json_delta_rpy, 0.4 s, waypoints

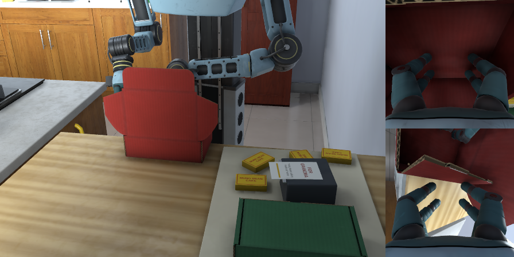R 394 -80 102, 52 31 -80, 64 48 60, 43, tips 18 -32 131, 19 28 130, -19 26 130, -19 -27 130. L 369 83 21, 20 4 -98, -20 98 0, 64, tips 19 40 131, 19 -40 131, -19 -40 131, -19 39 131. Base. Camera 1336 633 616, -80 -41 -44, -44 90 -3

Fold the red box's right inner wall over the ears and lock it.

{"right": {"position": {"x": 0.4, "y": 18.3, "z": -3.0}, "rotation": {"roll": -16.4, "pitch": -1.2, "yaw": 20.3}, "grip": 0.45, "thumb": {"thumb_x": 0.0, "thumb_y": 1.0, "thumb_z": 0.0}, "index": {"index_x": 0.0, "index_y": 7.6, "index_z": 1.5}, "middle": {"middle_x": 0.0, "middle_y": 5.0, "middle_z": 1.0}, "ring": {"ring_x": 0.0, "ring_y": -5.0, "ring_z": 1.0}}, "left": {"position": {"x": -0.9, "y": 0.9, "z": -8.8}, "rotation": {"roll": -0.1, "pitch": -0.5, "yaw": 0.2}, "grip": 0.61, "thumb": {"thumb_x": 0.6, "thumb_y": 0.8, "thumb_z": 0.9}, "index": {"index_x": 0.0, "index_y": -3.1, "index_z": 1.0}, "middle": {"middle_x": 0.0, "middle_y": -0.4, "middle_z": 0.0}, "ring": {"ring_x": 0.0, "ring_y": 1.2, "ring_z": 0.0}}, "base": {"forward": 0.1, "left": -0.2, "turn_left": 0.0}}
